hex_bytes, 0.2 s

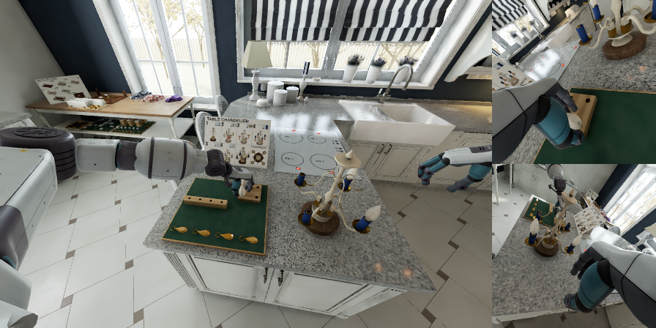R 677 418 399, 0 100 0, -82 1 58, 46, tips 21 25 153, 30 91 154, 6 92 154. L -17 626 546, 0 100 -1, -80 -1 -59, 45, tips 21 -25 153, 30 -91 155, 6 -91 155. Base. Head 13 40. Camera 696, 0 64 77, 100 0 0

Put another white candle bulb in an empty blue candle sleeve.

8008008008017FE7E49C68008008008008008008008008008098048018008008009E0800800800800800800800800800800800800800800
